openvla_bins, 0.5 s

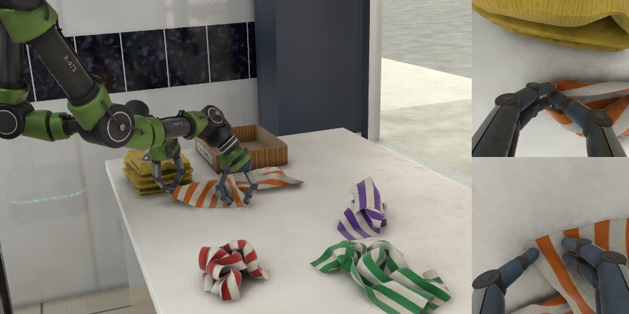R 5 118 1690, 6 95 31, -98 -1 22, 29, tips 0 -24 145, 12 23 146, -12 23 147. L -190 86 1736, 10 94 32, 89 -23 39, 0, tips 0 8 145, 12 -4 146, -12 -5 147. Base. Camera 644, -5 -95 -30

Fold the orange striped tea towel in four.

129 125 127 128 128 128 60 128 128 128 128 128 128 128 128 128 128 128 128 128 128 128 0 128 128 128 128 128 128 128 128 128 128 128 128
